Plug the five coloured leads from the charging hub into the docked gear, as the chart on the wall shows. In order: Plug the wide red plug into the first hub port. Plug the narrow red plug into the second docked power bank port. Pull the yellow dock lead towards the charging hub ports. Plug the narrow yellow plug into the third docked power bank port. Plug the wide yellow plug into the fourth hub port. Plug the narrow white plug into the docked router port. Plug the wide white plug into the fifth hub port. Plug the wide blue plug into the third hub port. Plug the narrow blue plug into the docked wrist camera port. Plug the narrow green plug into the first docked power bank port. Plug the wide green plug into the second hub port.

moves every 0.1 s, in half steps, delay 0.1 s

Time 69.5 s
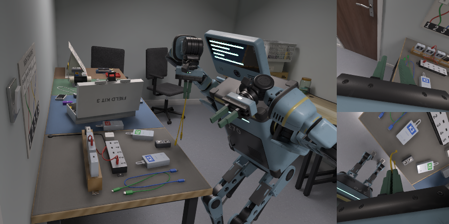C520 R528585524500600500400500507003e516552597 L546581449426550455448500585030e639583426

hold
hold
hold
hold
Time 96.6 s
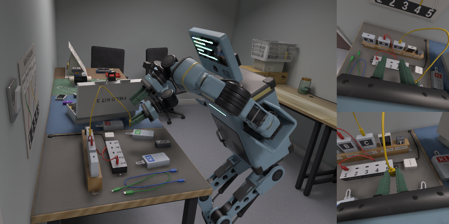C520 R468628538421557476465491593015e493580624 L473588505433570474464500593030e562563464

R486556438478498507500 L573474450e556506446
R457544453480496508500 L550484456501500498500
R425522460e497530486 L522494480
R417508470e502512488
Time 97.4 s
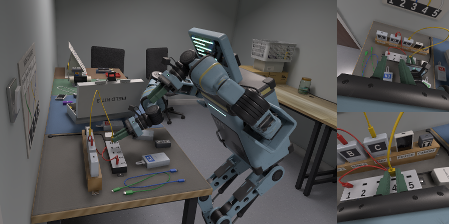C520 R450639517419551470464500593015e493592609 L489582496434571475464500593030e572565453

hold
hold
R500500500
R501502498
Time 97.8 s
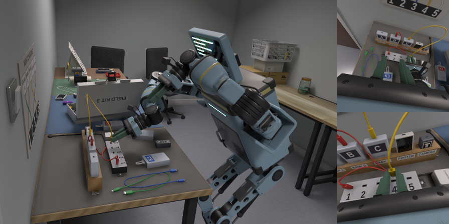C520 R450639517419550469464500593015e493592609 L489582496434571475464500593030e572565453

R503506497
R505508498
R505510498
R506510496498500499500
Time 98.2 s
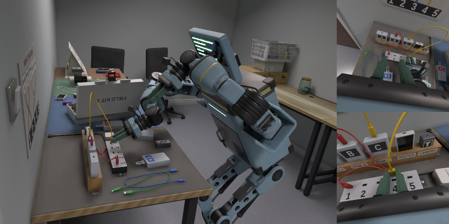C520 R450640517419550469464500593015e493593608 L489582496434571475464500593030e572565453

R504510495
R503510499
R502512501
R500512500
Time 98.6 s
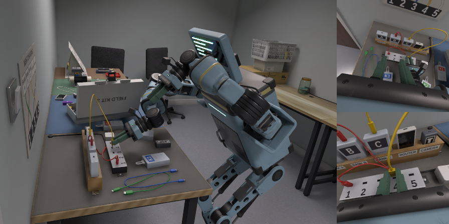C520 R451642516419550469464501593015e493594608 L489582496434571475464500593030e572565453

R500510500
R500510500
R502514501
R502516501
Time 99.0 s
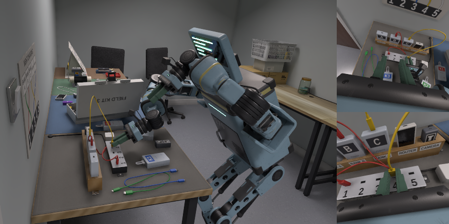C520 R451644516419550469464501593015e493596608 L489582496434571475464500593030e572565453

R502518501
R502524501
R503526499
R503528499
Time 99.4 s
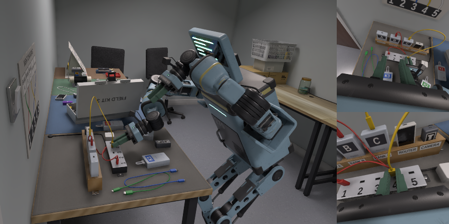C520 R451645516418548468464501593015e493597607 L490582496434571475464500593030e572565453

R503528499
R502530501e501504498
R502536501
R503540499
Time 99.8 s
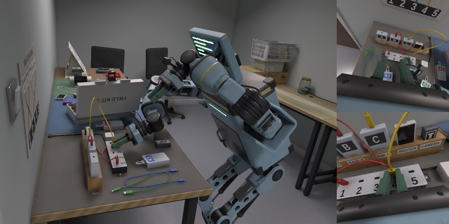C520 R451646516418547468465501594015e493597607 L490582496434571475464500593030e572565453

R503544499
R503548499505498491500
R496502499500500500500
R496502499
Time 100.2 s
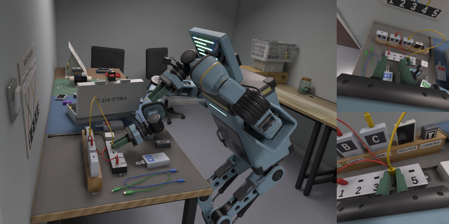C520 R451646516417546468465501594016e493598607 L490582497434571475464500593030e572565453

hold
hold
hold
L498502499
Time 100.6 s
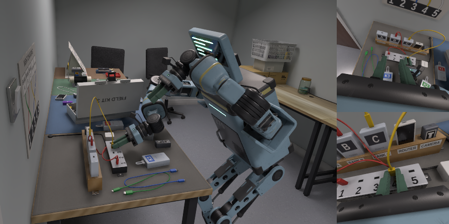C520 R451646516417546469465501594015e493598607 L490582496434571475464500593030e572565453

R498502499
hold
hold
hold
R500500500
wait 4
R500500500500500500515
hold
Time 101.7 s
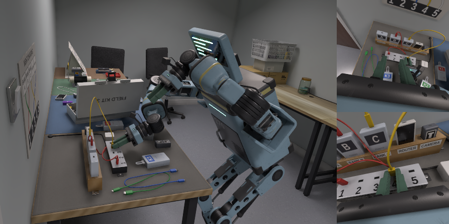C520 R451646516417546468465501594015e493598607 L489582496434571475464500593030e572565453

hold
hold
R515492505
R547474517
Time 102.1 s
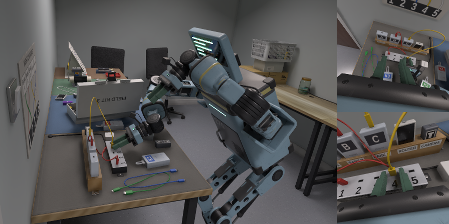C520 R451646516417546468465501594030e493598607 L489582496434571475464500593030e572565453

R573458526
R583454530e500460517
R585454531e504458512
R585454531e504466508
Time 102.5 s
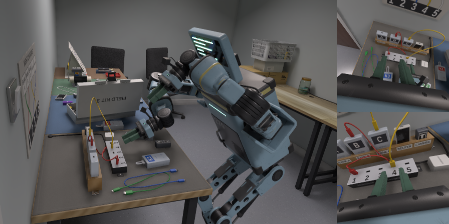C520 R465639521417546468465501594030e493592611 L489582496434571475464500593030e572565453

R571446534e506460513 L502494501499500502500
R544426537504500495500 L505480504497500508500
R519418541505500493500 L508472507497500509500e498504499
R501406545504500495500 L508468507496500511500e496502499
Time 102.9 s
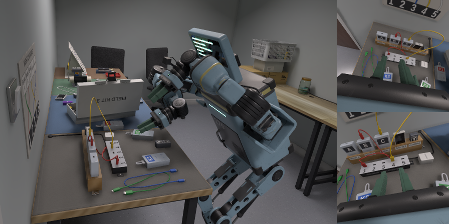C520 R479627529418547468464500593030e494583615 L490581496433569474464500593030e573565453

R489412547504500495500 L505478504496500511500e499504497
R483412547502500494500 L505480504496500511500
R480410548501500496500 L505480504496500511500
R480410548 L505478504497502509500
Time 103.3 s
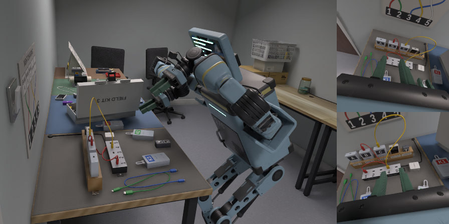C520 R478606539420551469464500593030e496572628 L491575498427562472464500593030e573565453

R481412546 L505478504497502509500
R481410546e522468552 L505480504497500509500
R483408547e518478545 L505480504497500509500
R486410546e509494533 L505480504497500509500
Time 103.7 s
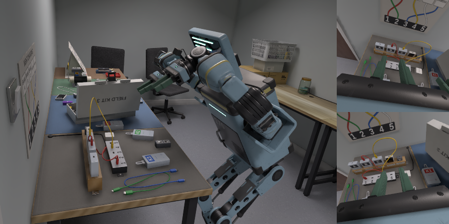C520 R474587549420551469464500593030e499566641 L492570499422556471465500594030e574564453

R486418544499502502500 L505482504497500508500
R489428536 L503484503496500505500
R492446527 L503488503e495502502
R498476512 L502494501499500502500
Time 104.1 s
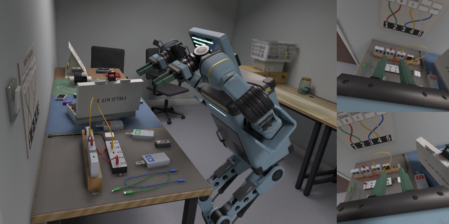C520 R471568559419550469464500593030e502564648 L493566499419551470465500594030e575562453

hold
R498500499
hold
hold
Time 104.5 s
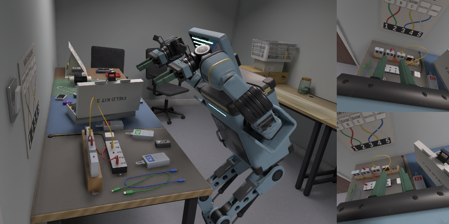C520 R470565560419550470464500593030e503563649 L494565499419550470465500594030e574563453

B500499500
B501497500
B501496500
B501494500
B502493500
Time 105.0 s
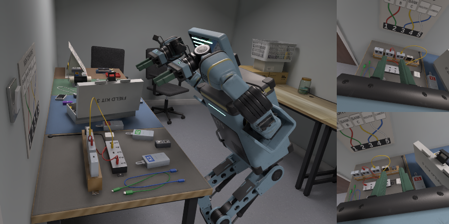C520 R470565561419550470465500594030e502563650 L493565500419550470465500594030e574563454

B502492500
B502490500
B503488500
B504487499
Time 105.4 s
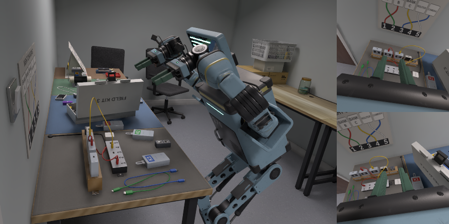C520 R468565564419550470465499594030e500563653 L491565503419550470465500594030e572563457

B504486499
B503485500
B504483500
B504482500
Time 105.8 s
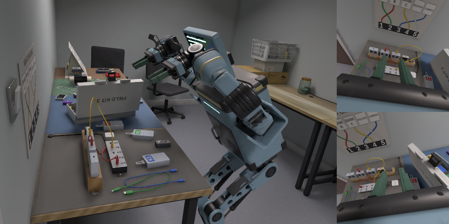C520 R464565570419550470465499594030e496563658 L487565509419550470465500594030e568563462

B505481499
B505479499
B505478500
B506477500
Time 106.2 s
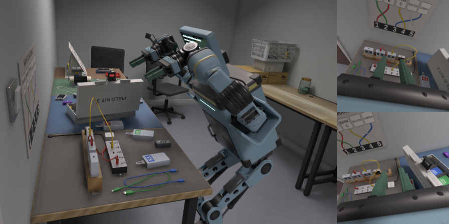C520 R459565577419550470465499594030e492563666 L482565516419550470465500594030e563563470

B506476499
B506475499
B506473500
B507472500
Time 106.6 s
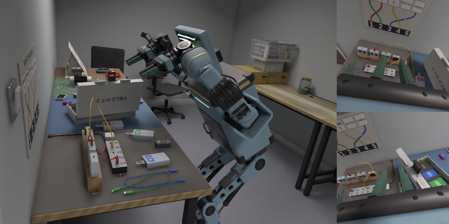C520 R453565586419550470465499594030e486563675 L476565526419550470466500594030e557563479

B507471499
B507470499
B508469499
B508468499
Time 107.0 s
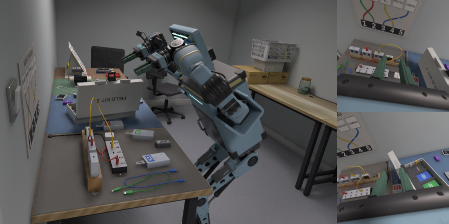C520 R446565598419550470465499594030e479563686 L469565537419550470466500594030e549563490

B508468499
B508467500
B508466500
B509465499
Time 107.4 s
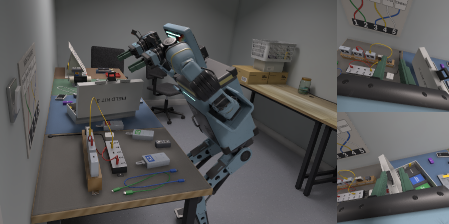C520 R438565610419550470465499594030e471563698 L460565549419550470466500594030e541563502

B509464499
B509463499
B509462499
B509462499
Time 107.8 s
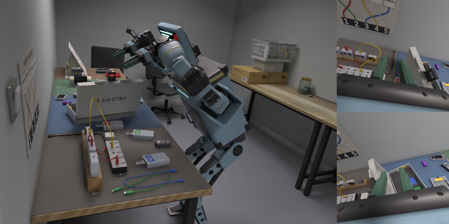C520 R429565624419550470466499594030e462563712 L451565563419550471466500594030e531563516

B509462499
B510462499
B510461500
B510460500
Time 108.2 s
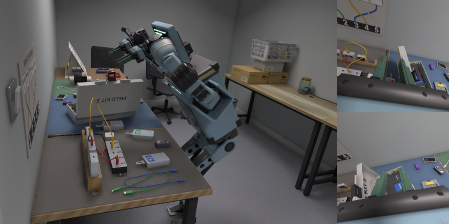C520 R419565639419550471466499594030e452563727 L442565578418550471466500594030e521563530

B510460499
B509460499
B509460499
B510459499
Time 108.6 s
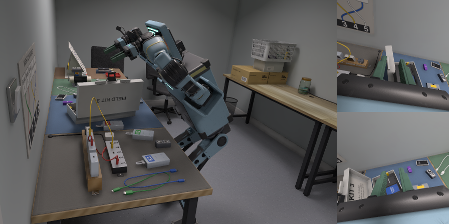C520 R409565655419550471466500594030e443563742 L431565593418550471467500594030e511563546

B510459499
B510459499
B510459499
B510459499
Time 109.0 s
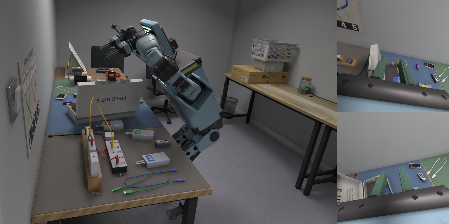C520 R399565671418550471466500594030e433563758 L421565609418550471467500594030e501563561

R501500498 B510459499
B510460499
B510460499
B510459499
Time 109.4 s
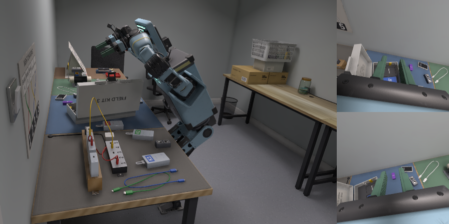C520 R389565687418550471467500594030e423563774 L411565625418550471467500594030e490563577

B510460500
B510461500
B510461499
B509461499
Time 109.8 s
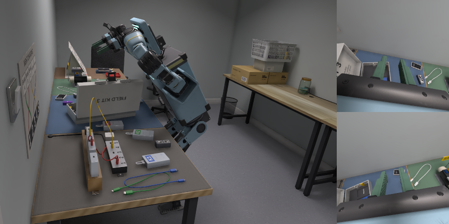C520 R379565702418550471467500594030e413563789 L401565641418550472467500594030e480563592

B509462499
B509462499
B509463499
B509463499
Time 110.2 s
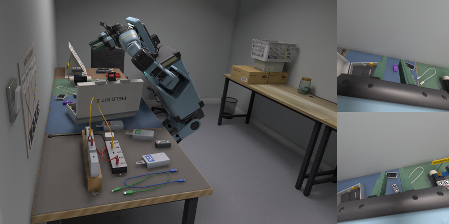C520 R370565717418550472467500594030e404563805 L391565656418550472468500595030e471563607

B509464499
B508465499
B508466500
B508467500
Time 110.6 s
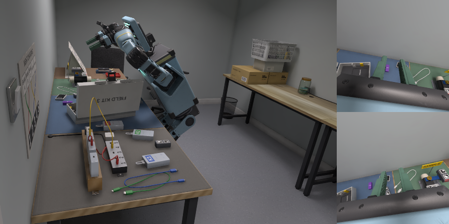C520 R361565732418550472467500595030e395563819 L382565670418550472468500595030e461563621

B508468499
B508468499
B508469499
B507470499
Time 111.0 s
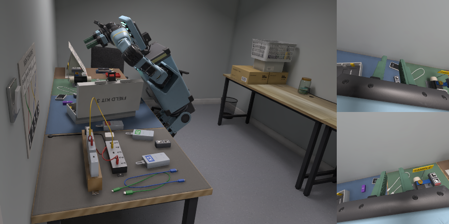C520 R353565744418550472468500595030e388563831 L374565683418550472468500595030e453563634

B507471500
B507472500
B507473499
B506475499
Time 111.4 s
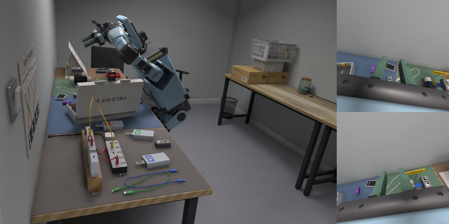C520 R346565756418550472468500595030e381563843 L367565694418550472468500595030e446563645

B506476500
B506477500
B505478499
B505479499
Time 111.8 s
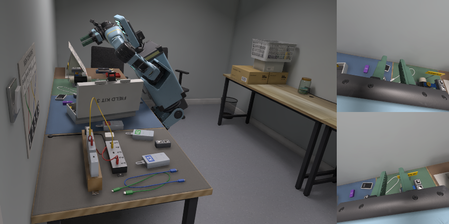C520 R340565765418550472468500595030e375563852 L361565704418550472468500595030e440563654

B505480500
B504482500
B504483500
B504484499
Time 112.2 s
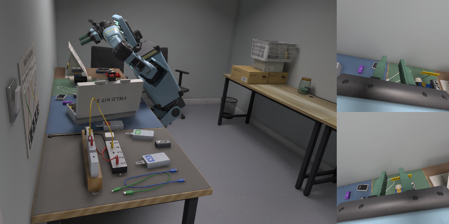C520 R335565773418550472468500595030e370563860 L356565712418550473468500595030e435563662

B504486499
B503487500
B503489500
B502490500
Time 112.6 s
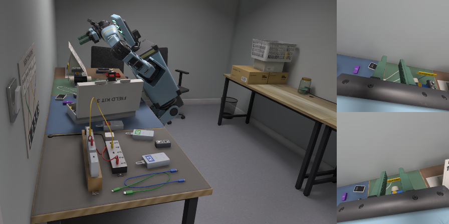C520 R331565779418550473468500595030e367563866 L352565717418550473469500595030e431563668

B502491500
B502493500
B502495500
B501496500
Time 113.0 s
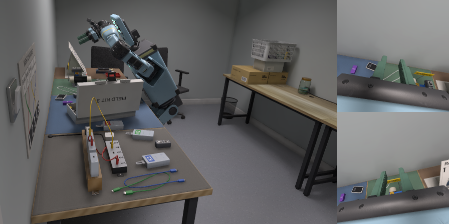C520 R329565783418550473468500595030e365563869 L350565721418550473469500595030e429563671

B500497500
hold
hold
hold
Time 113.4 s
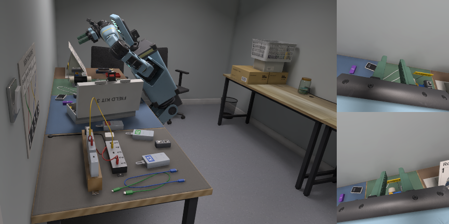C520 R329565784418550473468500595030e364563871 L350565722418550473469500595030e429563672

hold
hold
R509520490495500490500 L496522501494500492500
R522542476490502480500 L489546501485502481500
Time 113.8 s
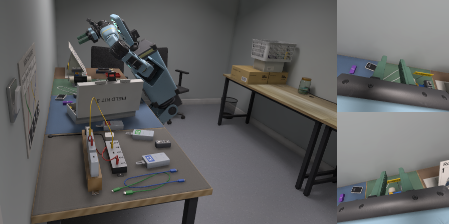C520 R329565783418550473468500595030e364563871 L350565722418550473469500595030e429563672

R536564461484504465500 L475566507477504467500
R545580451479508453500 L465576512472506455500
R542580453480510450500 L464574516473508447500
R542572455482510450500e481526467 L469566513478512445500
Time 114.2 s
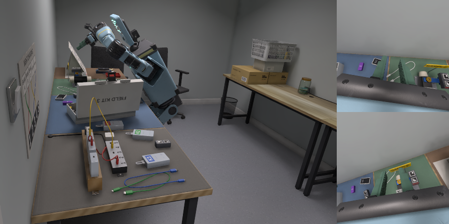C520 R336578776431566469474518595030e360567865 L345578723430563466474522594030e421564678

R541566458485510453500e484524470 L474562509482514444500
R536560461487512456500 L479560506487516443500
R532556464491512457500 L484558503493516443500
R529552467492512458500 L487558500497518444500
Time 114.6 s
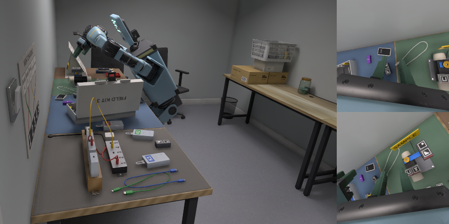C520 R345593767455582465491535593030e357573858 L339592725458583462498541591030e411565690

R529548469494512460500 L491560495499518445500e470510547
R528548471495512463500 L496562492501518444500e475504551
R527548473498512461500 L499562491503518444500e474508557
R526548472500514462500 L501566490507518446500e468518559
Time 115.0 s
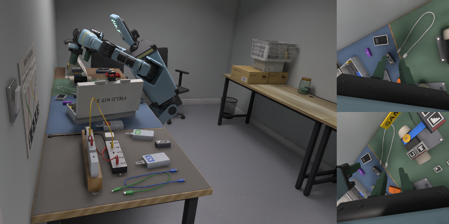C520 R351604760479591464512539591030e354580851 L337606724493593465527536589030e403568701

R526548471500514460500 L503572484509518446500e469530559
R528550471501516458500 L507578479511518447500e462552559
R528554471504518455500 L509586478511514453500e467570544
R526556471509516452500 L514594475510512463500e472570523
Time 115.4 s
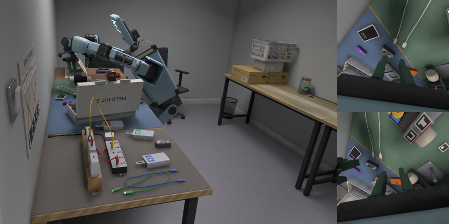C520 R357614754504594465533531589030e352588845 L338621721527591470550513586030e396576714

R523554474511516453500 L515592473504506480500e491548489
R521550479511516457500 L513586479502502494500e499530470
R514536488508512467500 L508558488e500518473
R506528496506508475500 L506536496500500500500
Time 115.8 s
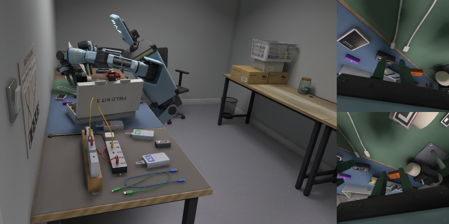C520 R362626748532590471552509585030e351598838 L341641716542587472556500583030e393587713

R503516499504504487500 L501516498
hold
R500498500500500500500
hold
